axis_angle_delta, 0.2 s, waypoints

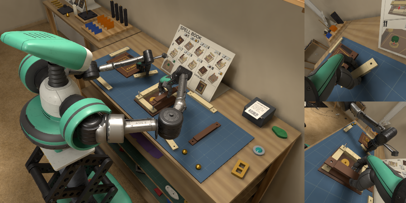R 545 -73 99, 2 0 -100, -1 100 0, 25, tips 15 25 124, 24 65 125, 6 66 125, -10 40 63, -21 39 57. L 629 206 26, 0 1 -100, -35 -94 -1, 27, tips 15 -26 124, 24 -67 126, 6 -68 125, -10 -40 65, -21 -39 59. Base. Camera -193 -859 1081, 46 56 -70, 77 -63 0

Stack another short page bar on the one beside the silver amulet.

right position: 0.0 -0.3 0.0; gripper: 2.2; thumb: 0.0 0.2 -0.1; index: 0.0 -0.1 0.0; middle: 0.0 -0.1 0.0; ring: 0.0 0.0 0.1; little: 0.0 0.0 0.1
left position: 0.0 -0.1 -0.1; rotation: -0.87 0.49 -0.09 0.4; gripper: 2.5; thumb: 0.0 -0.2 0.0; index: 0.0 0.2 0.0; middle: 0.0 0.0 0.0; ring: 0.0 0.0 0.0; little: 0.1 0.0 -0.1
base: 0.0 0.0 0.0
